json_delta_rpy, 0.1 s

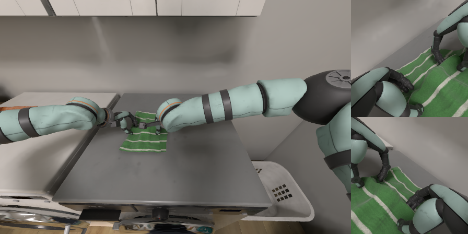R 576 78 103, 1 28 -96, 99 13 5, 28, tips 14 23 103, 17 61 105, 4 67 104. L 581 182 103, 1 -28 -96, -99 13 -4, 33, tips 14 -19 104, 18 -62 105, 4 -68 104. Base. Head 0 24. Camera 244 1 468, 75 0 -66, 0 -100 0

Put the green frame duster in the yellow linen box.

{"right": {"position": {"x": 0.1, "y": -0.5, "z": -0.9}, "grip": 0.24, "thumb": {"thumb_x": 0.0, "thumb_y": -1.9, "thumb_z": 1.7}}, "left": {"grip": 0.23, "thumb": {"thumb_x": 0.0, "thumb_y": 2.3, "thumb_z": 1.5}, "middle": {"middle_x": 0.2, "middle_y": 1.6, "middle_z": 0.9}}}
